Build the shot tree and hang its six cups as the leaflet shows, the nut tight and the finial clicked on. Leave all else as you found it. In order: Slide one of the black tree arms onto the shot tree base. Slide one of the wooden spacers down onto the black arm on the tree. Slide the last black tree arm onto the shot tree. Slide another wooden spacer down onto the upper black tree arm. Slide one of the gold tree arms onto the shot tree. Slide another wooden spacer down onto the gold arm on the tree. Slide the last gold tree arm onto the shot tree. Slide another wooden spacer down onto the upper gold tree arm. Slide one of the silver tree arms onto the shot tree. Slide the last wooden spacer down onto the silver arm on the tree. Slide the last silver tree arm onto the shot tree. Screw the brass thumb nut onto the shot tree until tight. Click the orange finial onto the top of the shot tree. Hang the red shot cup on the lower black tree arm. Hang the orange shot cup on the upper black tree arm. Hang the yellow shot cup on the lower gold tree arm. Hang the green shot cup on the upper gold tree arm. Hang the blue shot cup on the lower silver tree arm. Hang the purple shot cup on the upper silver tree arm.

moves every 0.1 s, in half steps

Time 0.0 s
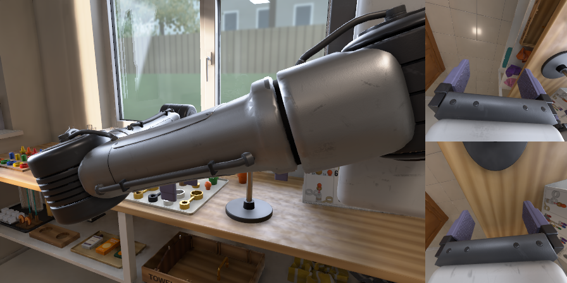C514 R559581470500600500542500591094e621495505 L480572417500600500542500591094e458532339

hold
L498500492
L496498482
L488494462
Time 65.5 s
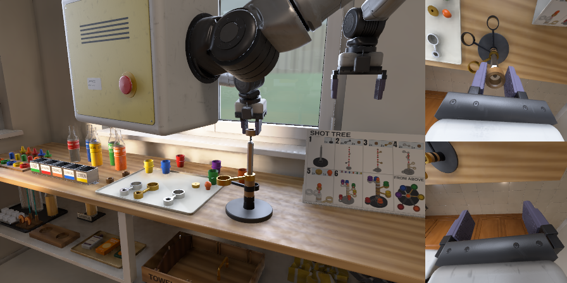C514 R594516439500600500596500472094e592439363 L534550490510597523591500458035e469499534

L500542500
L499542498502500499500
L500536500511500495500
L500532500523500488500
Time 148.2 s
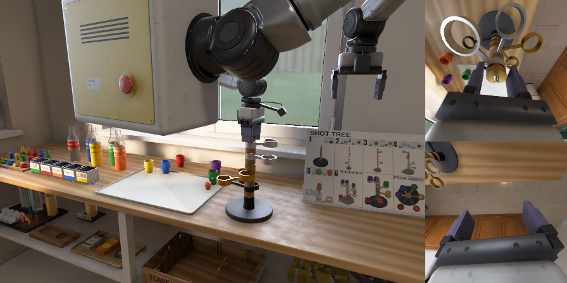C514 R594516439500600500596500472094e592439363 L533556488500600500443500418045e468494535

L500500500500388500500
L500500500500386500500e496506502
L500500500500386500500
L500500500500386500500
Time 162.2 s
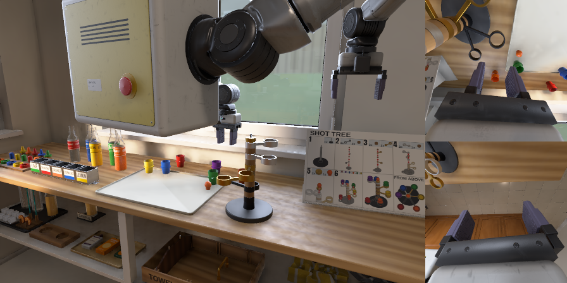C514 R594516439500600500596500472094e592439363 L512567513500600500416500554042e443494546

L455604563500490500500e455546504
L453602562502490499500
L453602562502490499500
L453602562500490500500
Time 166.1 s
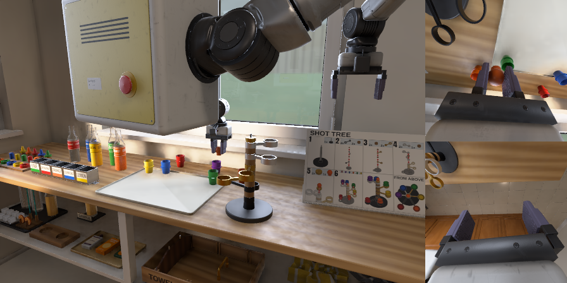C514 R594516439500600500596500472094e592439363 L509578532500600500409500542028e435500547

L579430438
L570430429
L564430426
L558428420e568464480
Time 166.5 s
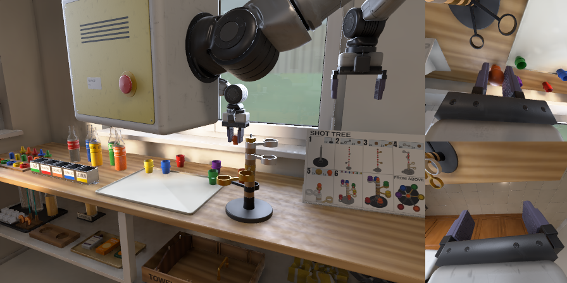C514 R594516439500600500596500472094e592439363 L524563518500600500409500542028e450494544

L551428414e569458477
L538430410
L526436409
L514448417
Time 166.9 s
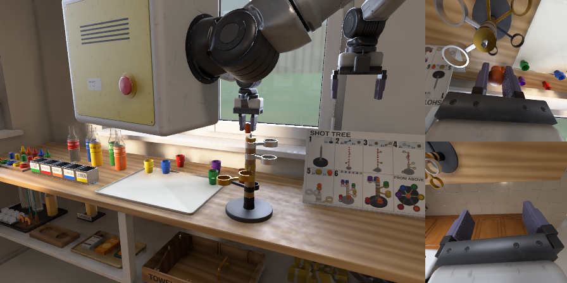C514 R594516439500600500596500472094e592439363 L532548499500600500409500542028e463485538

L505464430
L502484454
L501498475
L501504488
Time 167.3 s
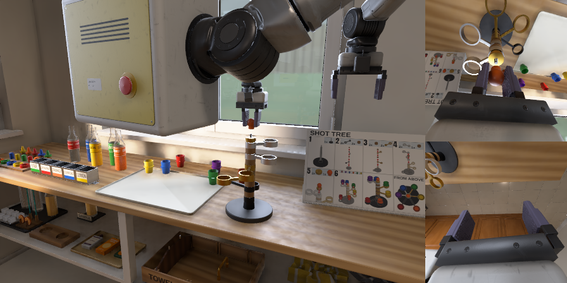C514 R594516439500600500596500472094e592439363 L533544488500600500409500542028e468483535

hold
hold
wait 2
L498508501
L498516501
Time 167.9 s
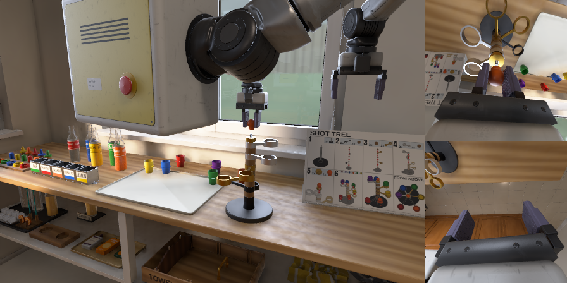C514 R594516439500600500596500472094e592439363 L533544487500600500409500542028e468484535

L499518498
L499516498
L500516500
L500514500
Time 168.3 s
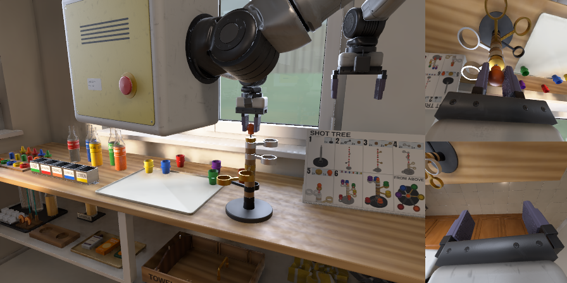C514 R594516439500600500596500472094e592439363 L533548487500600500409500542028e468486535

L500514500
L500512500
L500514500
L500518500
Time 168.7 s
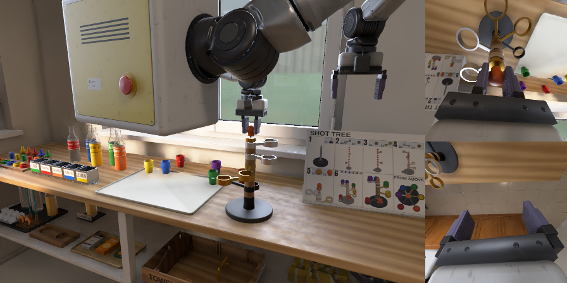C514 R594516439500600500596500472094e592439363 L533550487500600500409500542028e469487535

L500524500
L500526500
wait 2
L500522500
L500516500
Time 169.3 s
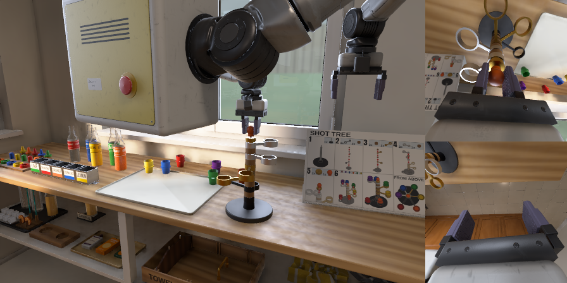C514 R594517439500600500596500472094e592439363 L533550487500600500409500542028e469487535

L500510500e502500499
L500504500e500494500
L500500500
L500496500
hold
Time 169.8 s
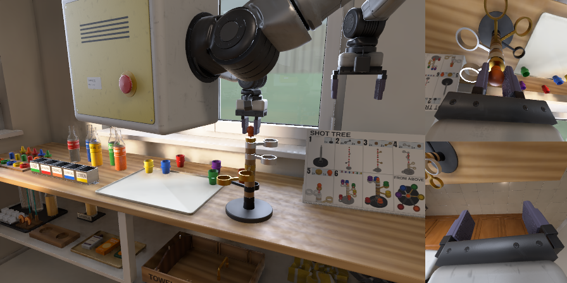C514 R594516439500600500596500472094e592439363 L533550487500600500409500542028e469486535

hold
L500500500
hold
hold
hold
L500500500500500500514
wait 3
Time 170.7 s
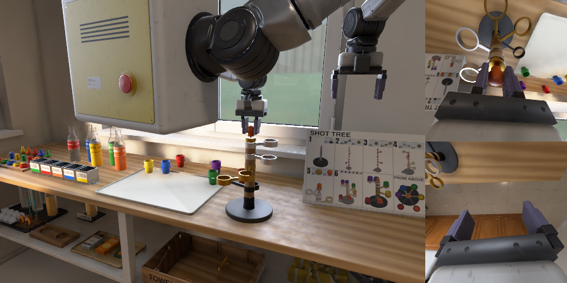C514 R594516439500600500596500472094e592438363 L533550487500600500409500542029e469486535

hold
hold
hold
hold
L500486500
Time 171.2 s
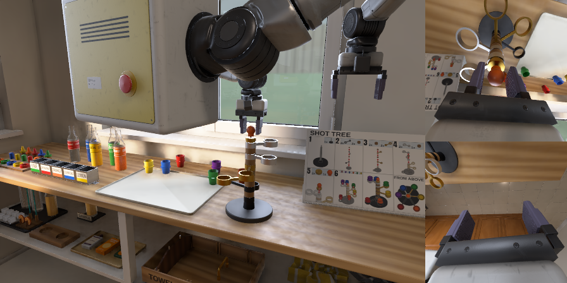C514 R594516439500600500596500472094e592438363 L533550487500600500409500542042e469486535

L500468500
L499448507500496500500
L496440518498490501518
L489452541496476502500
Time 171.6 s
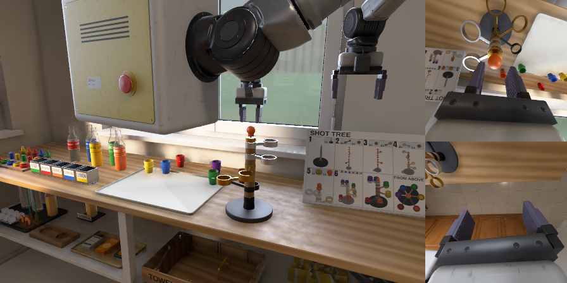C514 R594516439500600500596500472094e592438363 L532540489500600499408500539042e467481536

L483476564496464502500
L477504588495450503500
L472528601492440502500e428516531
L468544610491436500500e423522529
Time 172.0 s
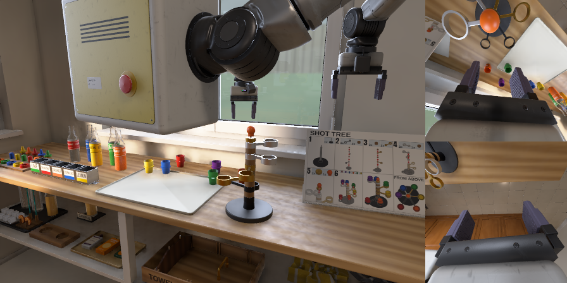C514 R594516439500600500596500472094e592439363 L528540506500600495400500505060e454482542

L463550610493436499500
L459552605493436499500
L454552605492434497500
L452552605494436496500
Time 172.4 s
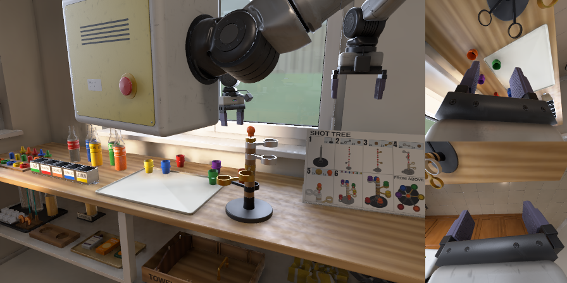C514 R594516439500600500596500472094e592439363 L518552532506599489412500453060e438489547

L449552604494436496500e428524509
L447552600495436494500
L445552601495436494500
L443552600496436493500
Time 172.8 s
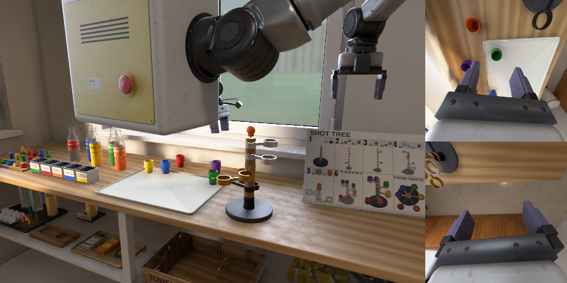C514 R594516439500600500596500472094e592439363 L507563554515598489443499418060e424495548

L443550600496436493500
L441550601498436492500e453520496
L441552601498436492500
L440550599501436493500
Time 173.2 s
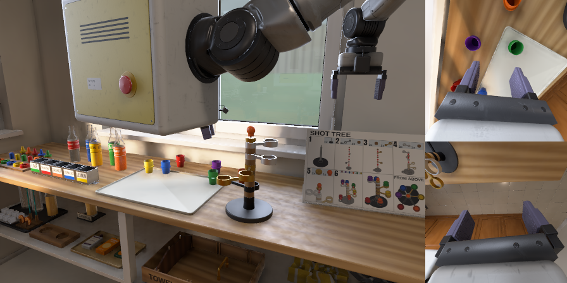C514 R594516439500600500596500472094e592439363 L495574575524597497487500401060e414501547

L435550597501434493500
L434550596503436492500
L429550596503436492500e483524493
L427550592504436491500e487522493
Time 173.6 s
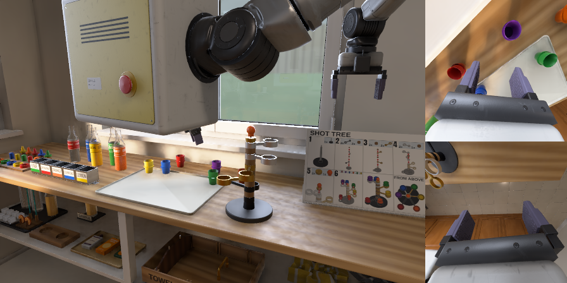C514 R594516439500600500596500472094e592439363 L482583593527596508529500404060e408507546

L423550588504436491500e492526493
L420550582505438493500e496530491
L420548578506440495500e505530493
L432546565504450496500e515532495
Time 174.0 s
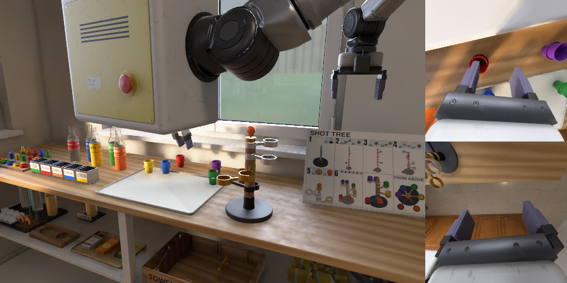C514 R594516439500600500596500472094e592438363 L463595613524594525572500431060e408513544

L449542550505462497500
L470534530504476498500
L487524515502488499500
L496514504
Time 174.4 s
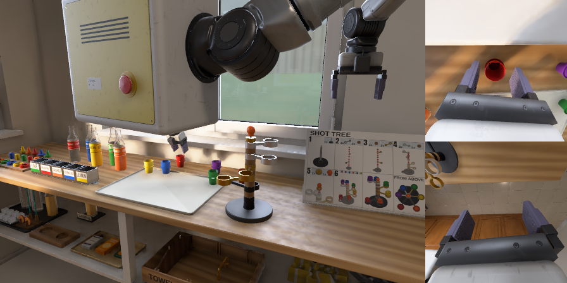C514 R594516439500600500596500472094e592439363 L457601619522593530582500442060e412519543

hold
hold
hold
hold
L502500499500498500500
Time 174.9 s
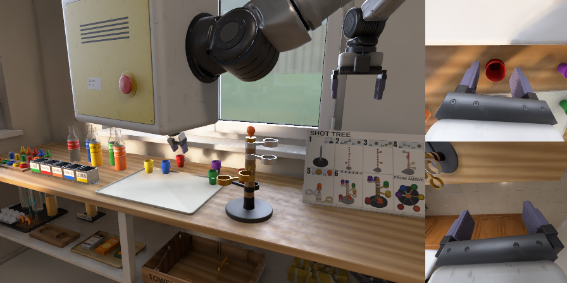C514 R594516439500600500596500472094e592439363 L457602619521593531582500442060e412519543

L503504501
L504512500
L506524499
L504536500
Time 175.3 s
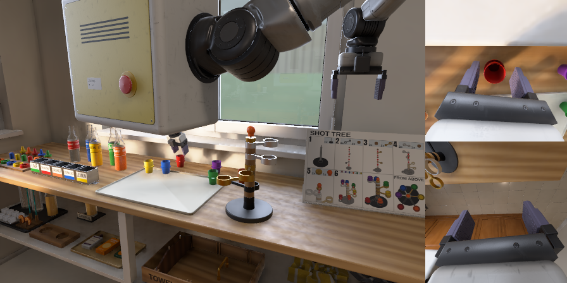C514 R594516439500600500596500472094e592439363 L458603619521593531582500443060e414521542

L503538501
L502530499
L500518500500500500484
L498510501
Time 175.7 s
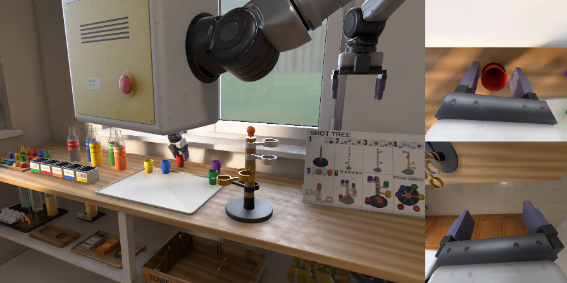C514 R594516439500600500596500472094e592439363 L458610619521593531582500443060e420527540

hold
hold
hold
hold
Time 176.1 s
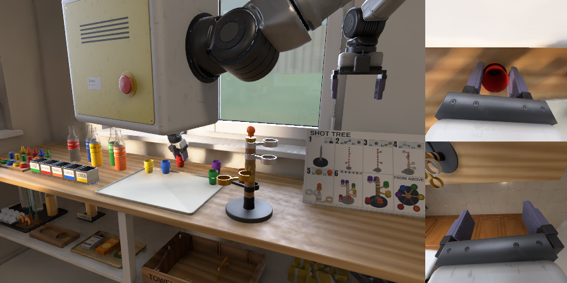C514 R594516439500600500596500472094e592439363 L458611619521593531582500443046e420527540

hold
hold
L500488500
L503472496500502500500
L515450486500510500500
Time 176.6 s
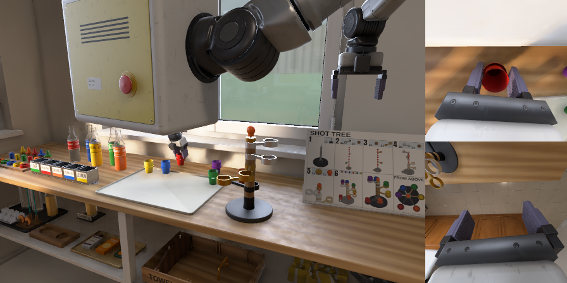C514 R594516439500600500596500472094e592439363 L459607619521593530581500442046e417525541

L530436467500518500500e442438518
L547424446500528500500e442428518
L557418431500536500500
L567422420500540500500
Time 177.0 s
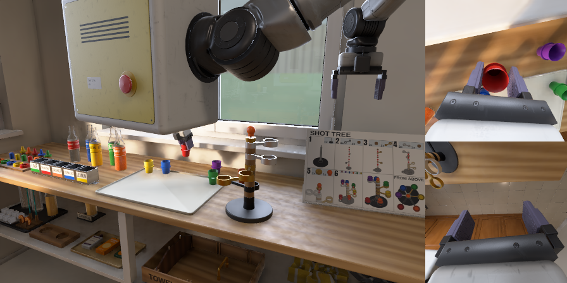C514 R594516439500600500596500472094e592439363 L469591607527593526567501426046e405511544

L573430412498542501500
L579444407497544499500
L584454404497544499500e504476504
L585468402500544500500e519484506
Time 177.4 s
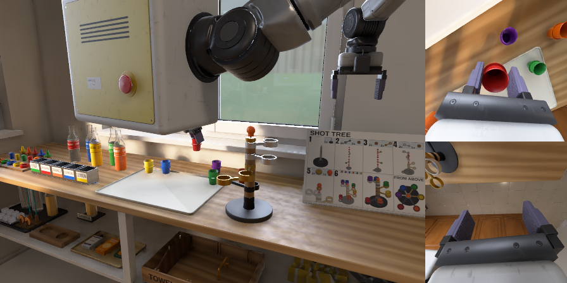C514 R594516439500600500596500472094e592439363 L485579587534593516541500409046e402504545

L586478399500544500500e530488507
L587488396497544499500e539494507
L585492397497542499500
L585498397500542500500
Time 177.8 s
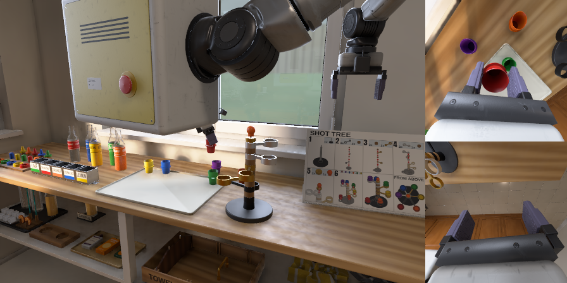C514 R594516439500600500596500472094e592439363 L503577565537593504511500401046e410503547

L585504397500542500500
L583508398500540500500e572510500
L583510398500540500500e577508497
L582516401499542498500e583516492
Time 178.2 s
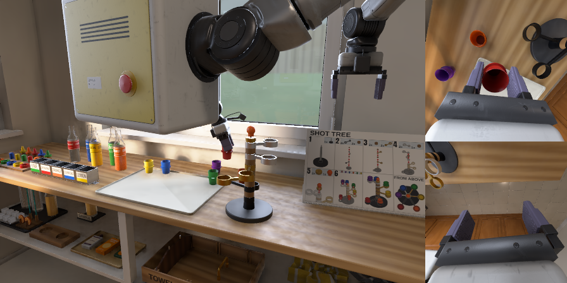C514 R594516439500600500596500472094e592438364 L520579544536593493481501402046e425505547

L582524399497542499500e587526486
L581530402500540500500e592530479
L576538406500538500500e591534472
L565540419500534500500e579534470
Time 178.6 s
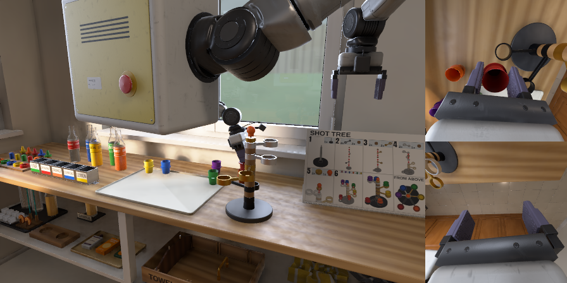C514 R594516439500600500596500472094e592438364 L537586523533593482453500412046e445511542

L551540437500528500500e565532470
L532532462500518500500
L517524480500508500500
L505512493
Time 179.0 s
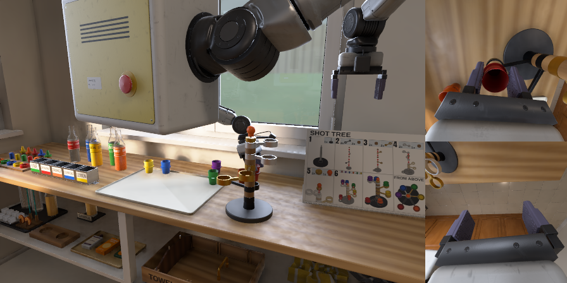C514 R594516439500600500596500472094e592438363 L543592515530593479443500418046e455517537

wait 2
L498500501
hold
L498506501500502500500
L496516500
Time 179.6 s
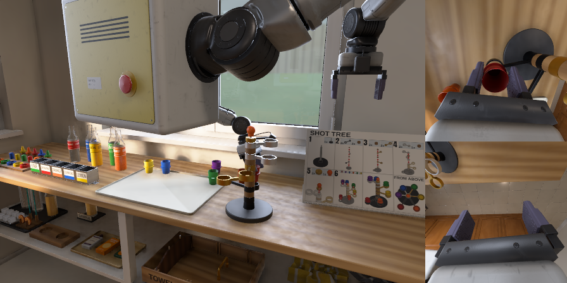C514 R594516439500600500596500472094e592438363 L543593515530593479443500418046e455517537

L495528498499502498500
L496542497
L500542500
L500532500
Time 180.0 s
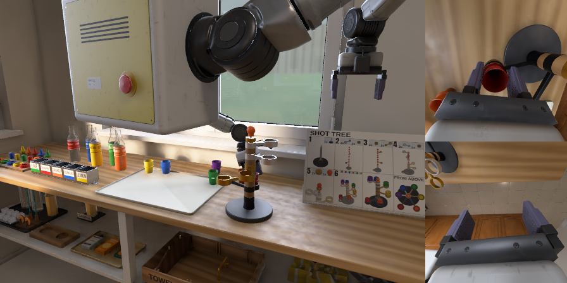C514 R594516439500600500596500472094e592438363 L542601515531593478442500418046e455522535

L500516500500500500514
L500508500
hold
hold
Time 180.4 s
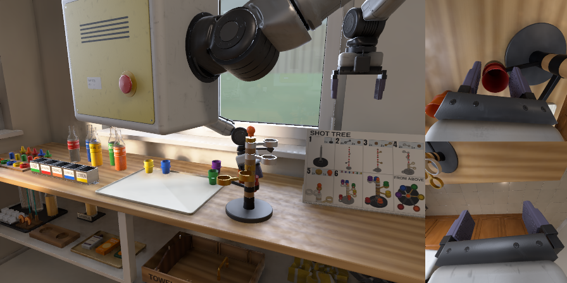C514 R594516439500600500596500472094e592438363 L542603515531593478442500418059e455524534

hold
hold
hold
L500488500
L496476502501500502500
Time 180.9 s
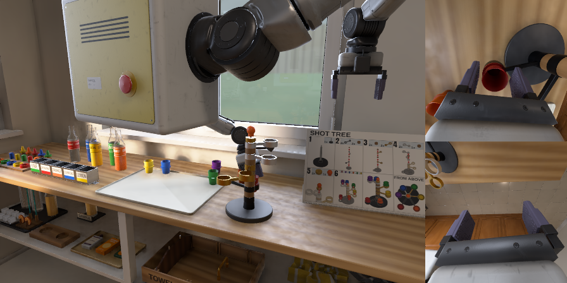C514 R594516439500600500596500472094e592438363 L542601515531593478442500418060e455524534

L484466513502500504500e491468518
L468466525505500506500
L448480548508500512500
L436500568511500517500
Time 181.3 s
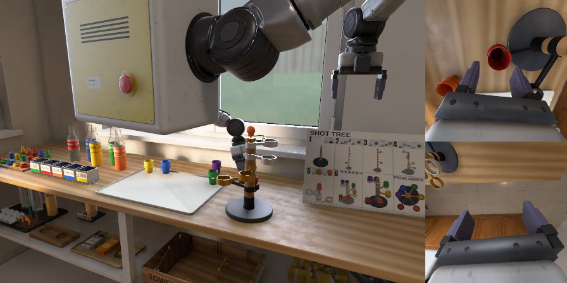C514 R594516439500600500596500472094e592439363 L534596522525595482442500418060e451517539

L441512592512500521500
L460516614515500521500
L490516619515500521500e538494490
L512516615515500521500
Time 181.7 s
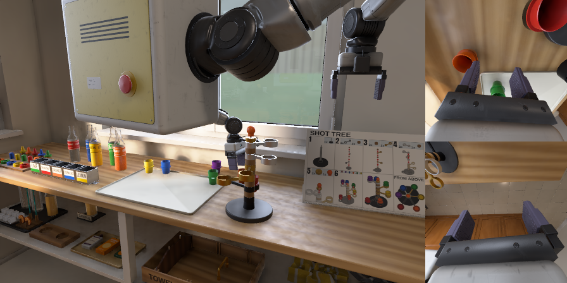C514 R594516439500600500596500472094e592438363 L528599546510599493442500418060e450515539

L532516596514500520500
L539518570512500514500
L531522540507500510500
L516522519
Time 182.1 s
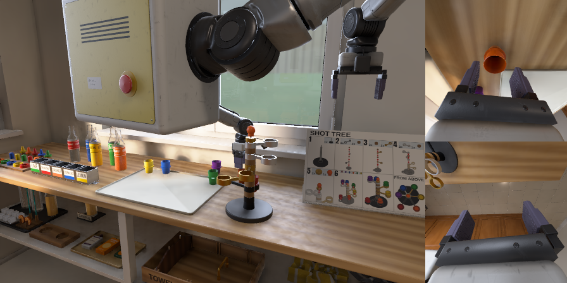C514 R594516439500600500596500472094e592438363 L534603558501600499442499418060e466520530

L506516504
L503506501
hold
hold
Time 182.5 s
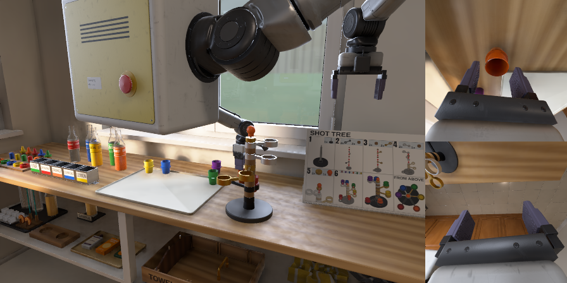C514 R594516439500600500596500472094e592438363 L534605559500600499443499418060e469521528

L501508497
L501516497
L501526497
L500532500502500499500
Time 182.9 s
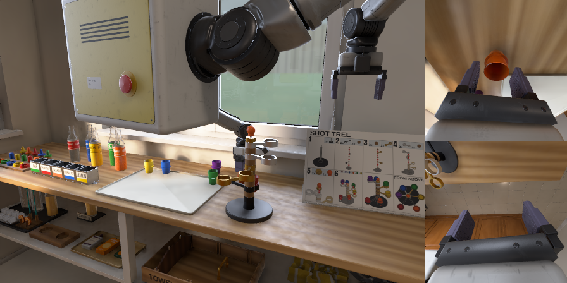C514 R594516439500600500596500472094e592438363 L535608559500600499443500418060e470524526

L499530498
L499522498501500502484
L501512502
L502508499
